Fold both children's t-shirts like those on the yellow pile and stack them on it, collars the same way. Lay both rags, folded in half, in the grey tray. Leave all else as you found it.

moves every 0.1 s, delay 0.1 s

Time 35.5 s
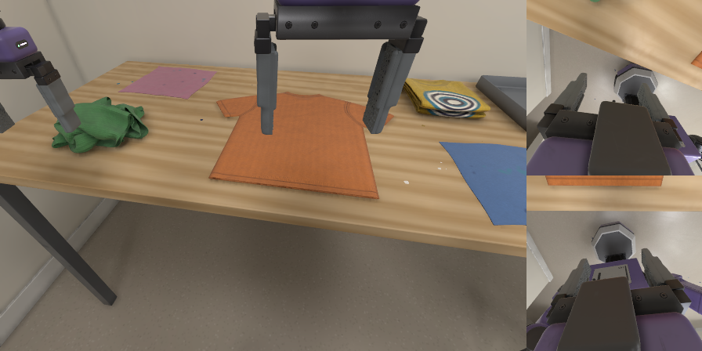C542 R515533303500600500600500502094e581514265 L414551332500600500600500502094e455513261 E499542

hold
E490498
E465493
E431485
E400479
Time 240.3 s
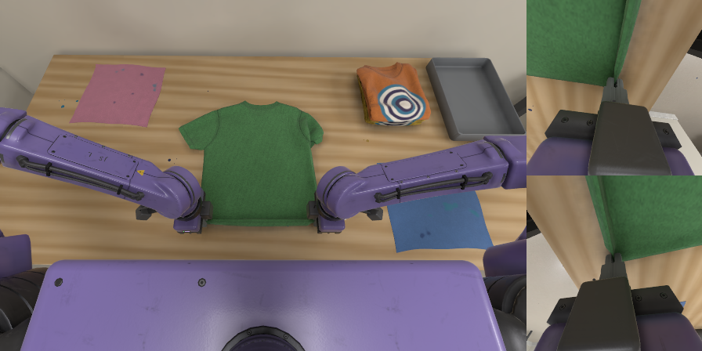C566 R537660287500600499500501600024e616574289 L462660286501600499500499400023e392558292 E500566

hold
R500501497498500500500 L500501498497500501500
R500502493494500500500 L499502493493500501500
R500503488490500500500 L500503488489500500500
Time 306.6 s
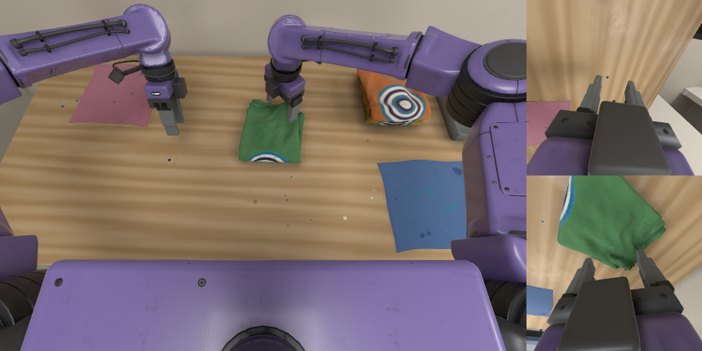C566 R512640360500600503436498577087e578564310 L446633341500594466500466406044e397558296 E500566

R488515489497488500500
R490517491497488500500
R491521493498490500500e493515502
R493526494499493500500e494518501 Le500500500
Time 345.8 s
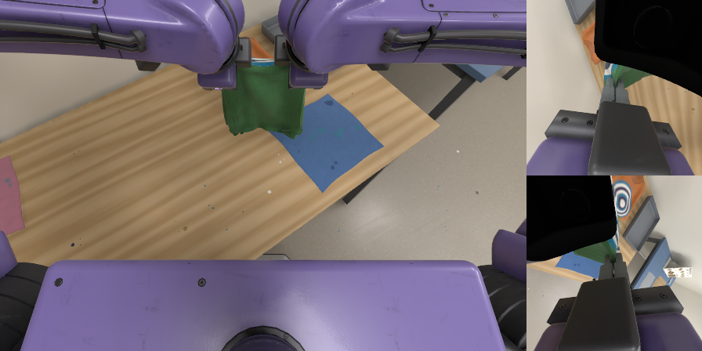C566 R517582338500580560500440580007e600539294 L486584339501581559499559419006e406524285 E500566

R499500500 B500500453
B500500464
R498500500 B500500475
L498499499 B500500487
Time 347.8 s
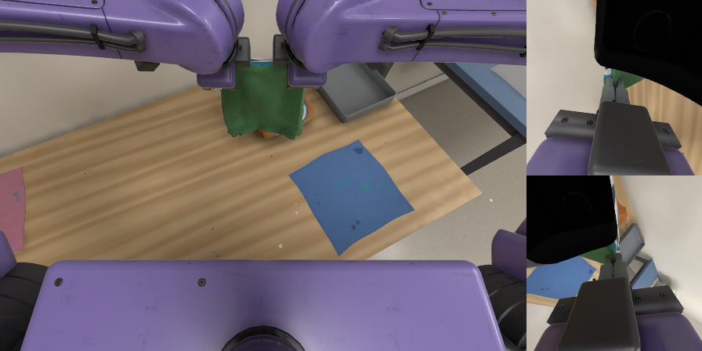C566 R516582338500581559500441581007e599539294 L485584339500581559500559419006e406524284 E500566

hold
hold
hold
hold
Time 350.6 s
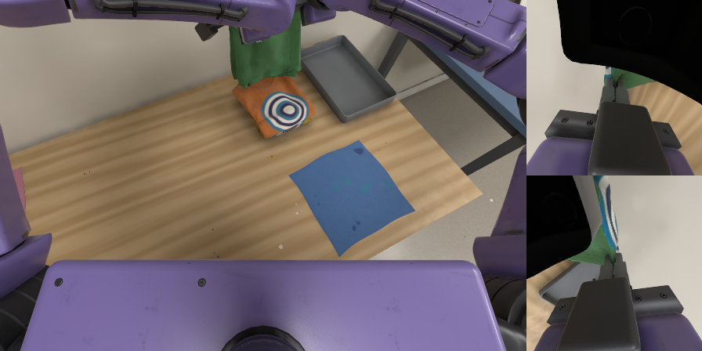C566 R518586391473563573479422559007e599561301 L489588380472563573521578441006e435529299 E500566

R492505534507492502500 L495505527507493502500e517513509
R491505530505494502500 L493505525505495502500e512514509
R490505527504496501500 L492506523504496501500e508514508
R490506525504496501500 L492506521504497501500e507513507
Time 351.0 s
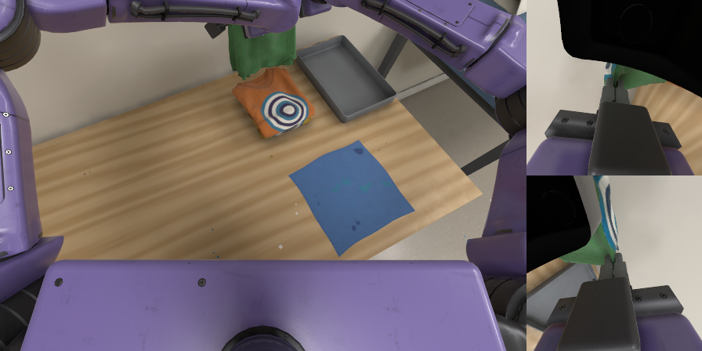C566 R515588402466558574476419553007e594564304 L487589388466558574524582447006e439533302 E500566

R491507523504497501500 L492507519503497501500
R492507520504497502500 L493507518503497501500
R493508517 L493509516
R493510515 L494510514502499501500
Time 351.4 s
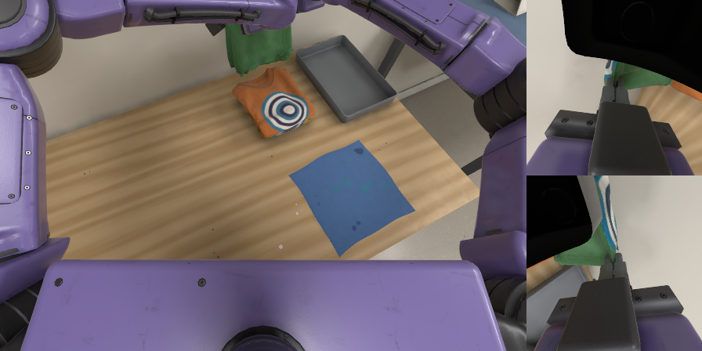C566 R512590409463555575476416549007e590566306 L484592394463555575524583451006e442537304 E500566

R493511513 L494511512
R493512512502499500500 L494513511502500501500
R494513510 L494513510
R496513508 L495514508
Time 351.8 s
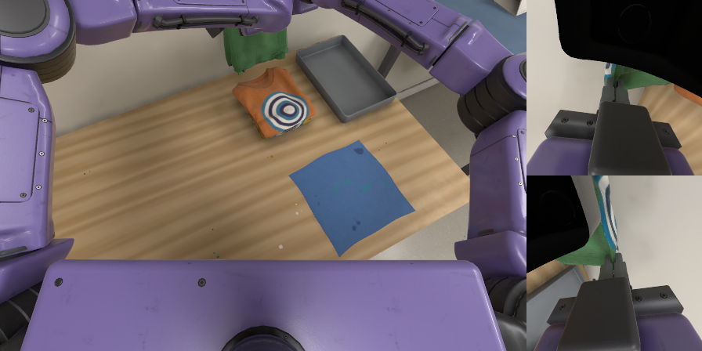C566 R510594413462554575476416548007e585568308 L483596398462554575524584452006e443540305 E500566

R498510505501500501500 L497510505501500500500
hold
hold
hold
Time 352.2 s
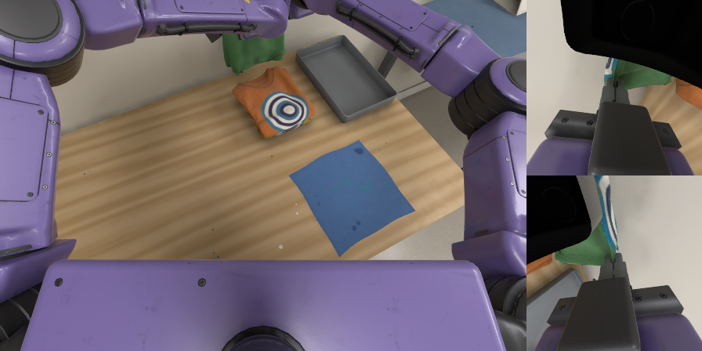C566 R509597414462553576476415548007e584569308 L482598400462553576524585453006e443541306 E500566

hold
L500500500
hold
hold
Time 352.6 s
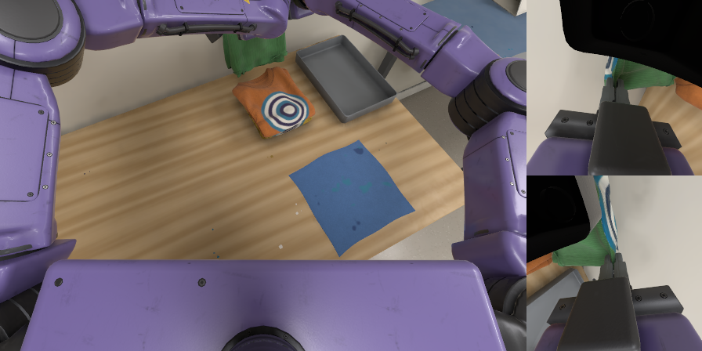C566 R509597414462553576476415548007e584569308 L482598400462553576524585453006e443541306 E500566

hold
hold
hold
hold
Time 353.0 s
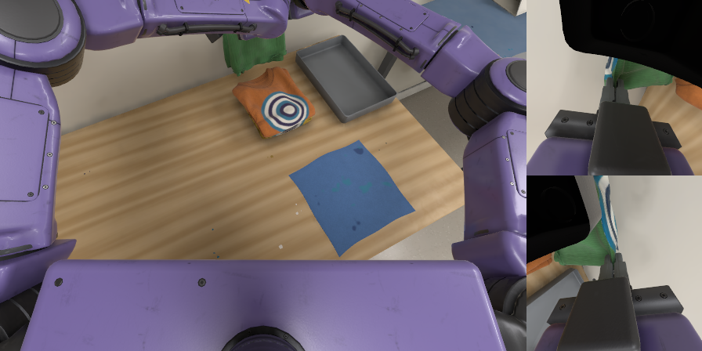C566 R509597414462553576476415548007e584569308 L482598400462553576524585453006e443541306 E500566

hold
R500503500 L500503500
R500507500e500507500 L500506499e501502501
R500510499 L501510499e500506503
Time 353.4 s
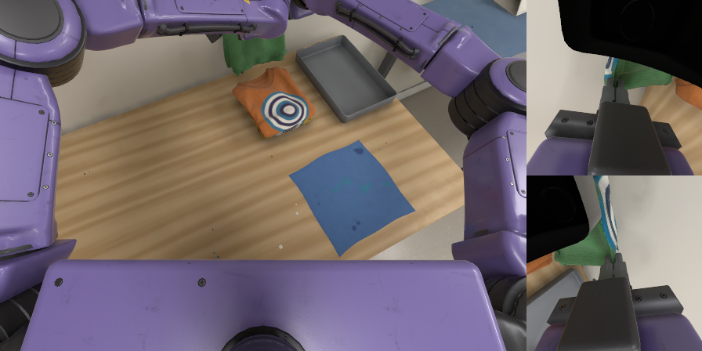C566 R510598414462553576476415547007e584570308 L482599400462553576524585453006e443542306 E500566

R500511498 L501511498
R501511498 L501511498
R502511497 L501511497
R503511494 L503511494
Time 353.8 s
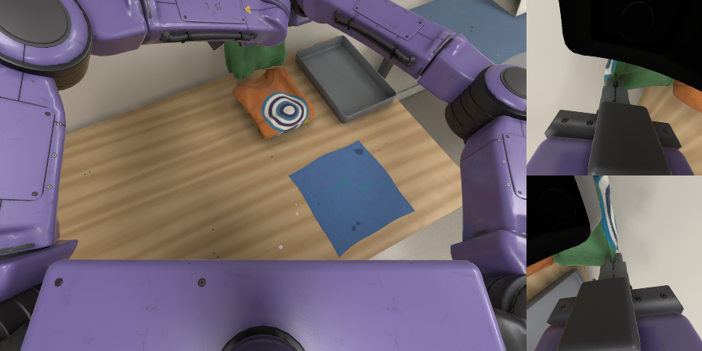C566 R510602414462553576476415548007e585572308 L482603399462553576524585453006e443544306 E500566

R504511491 L504511491
R506511487 L506511487
R508511484 L508511484
R509511481501500500500 L510511481
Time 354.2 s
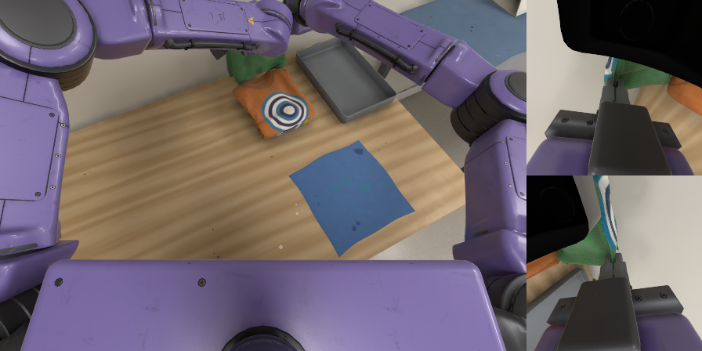C566 R511605410462553576476415548007e589574306 L484607396462553576524585453006e444544306 E500566

R511510479e523510489 L510510479501499500500
R511510477502500500500e524510488 L511510477
R512510475e524511487 L512510475502500501500
R512510475 L512510475501500501500
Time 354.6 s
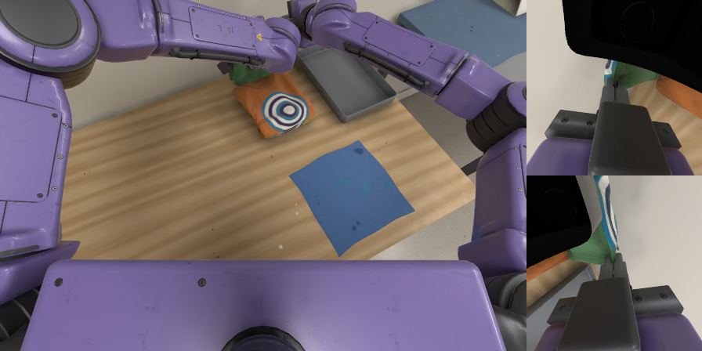C566 R515609403462552577477415546007e596576303 L487610389462552576524585454006e446542306 E500566

R513511474 L512511474e507499499
R513512473 L512512474
R513514473 L513514474
R513516472501500501500 L513515474
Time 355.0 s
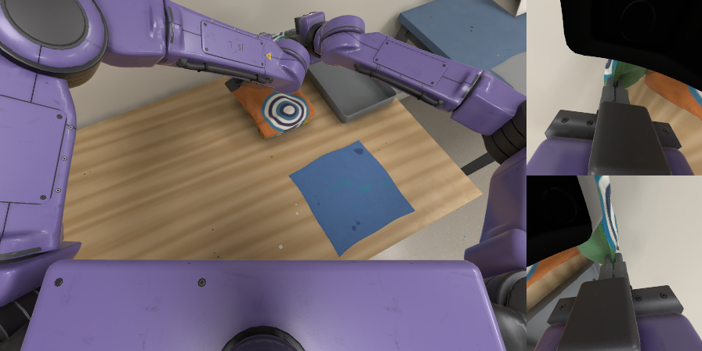C566 R519612395462552577477414546007e604579298 L491614381462552577523586454006e449542305 E500566

R514518472 L513517473501500500500
R514520472 L513519474e515504499
R513520475501499500500 L512519476502500501500e515506499
R509515482501499500500 L508514483
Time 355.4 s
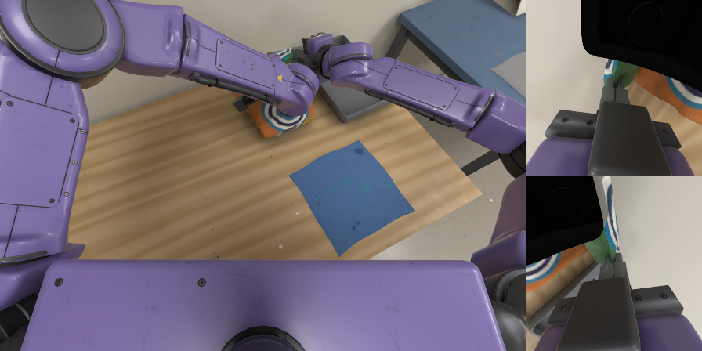C566 R524619386461551577477414545007e611582292 L496620372462551577523586455006e453542305 E500566

R504509490 L504508490
R501503496501500500500
hold
hold
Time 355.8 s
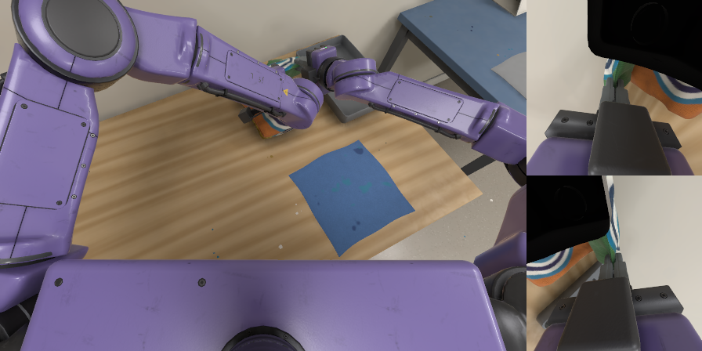C566 R525621383461550577477413545007e612583290 L497622370461550578522587455006e455543305 E500566

hold
hold
R500500500
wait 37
R503506494 L503506494
R506512488 L506512489
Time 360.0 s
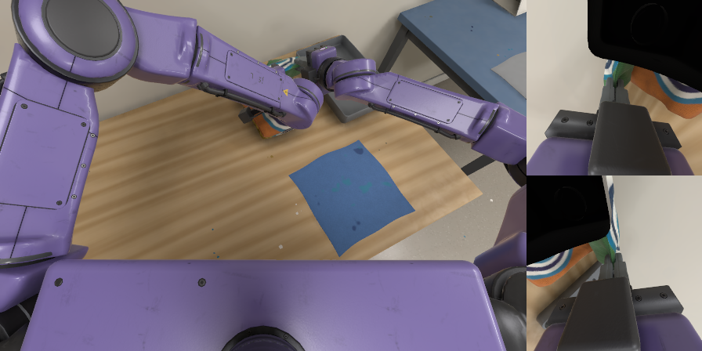C566 R525621383461550578477413544007e612583290 L497622370461550578522587455006e455543305 E500566

R509517483 L508517484
R509518482 L509518483
R509518482 L509518483
R508520482 L508519483e511512501
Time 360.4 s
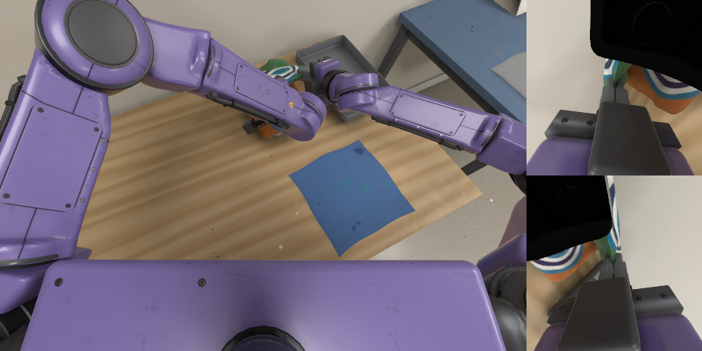C566 R528626378461550578477413544007e616585286 L500627365461550578522587455006e460545304 E500566

R509521481 L508521481e508517503
R510523480501500500500 L509522480501500500500e505522505
R510523480501500501500 L510522480e504526506
R509522482502500501500 L510520481502500500500e503528506
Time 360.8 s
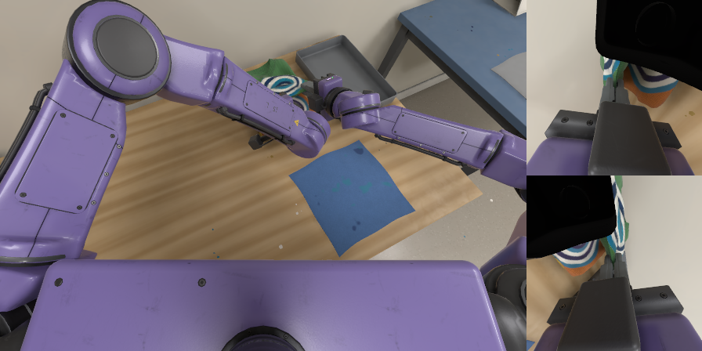C566 R530633372461550578477413544007e618587282 L502633359461549578522587456006e462549305 E500566

R507519485 L508517485e501525505
R506516488 L506515488e501523504
R504514490e503512488 L504512490501500501500e501519502
R503512492501500501500e502515488 L503510492e501517502
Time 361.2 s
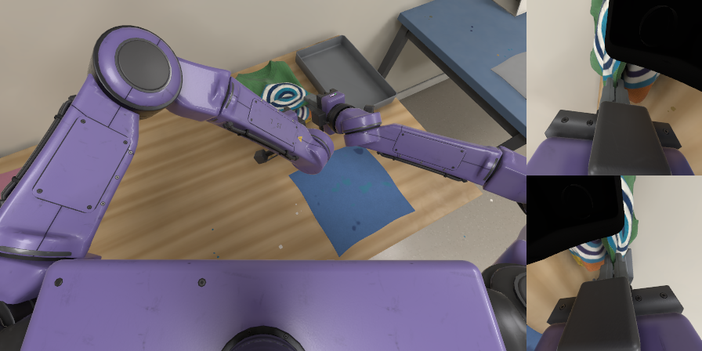C566 R533639367461548578478412543007e621591277 L505640354461548578522588457006e462559307 E500566

R502510494e501518487 L503508494e502513501
R503507496e500518487 L502506496501500500500
R502504498501500500500e500514490
L500502498
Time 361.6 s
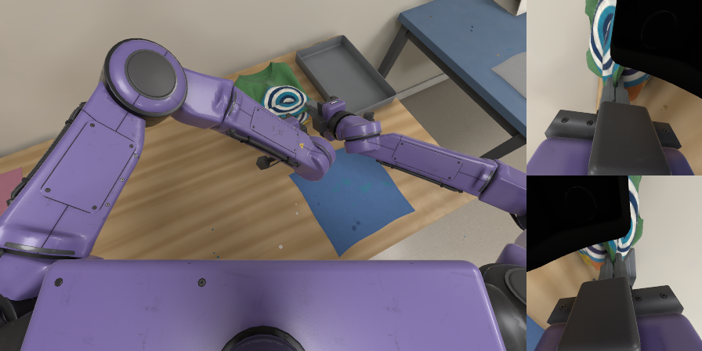C566 R534642366460547579479412542007e621597273 L506642353461547579521588458006e463562307 E500566

L500501499
hold
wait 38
R501500497 L501501497e501503500
R503501494e502506491 L502502494e499507501
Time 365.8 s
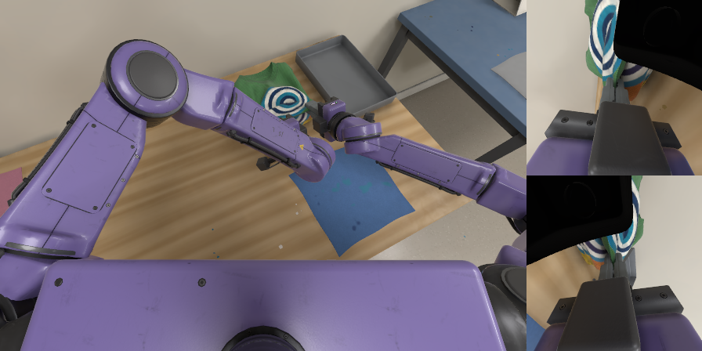C566 R534642366461547579479412542007e621597273 L506642352461547579521588458006e463562307 E500566

R504502492e502509488 L504503492e499510501
R504503492e502510486 L504502492e498511501
R503502494e501507490 L503501494e499508501
hold
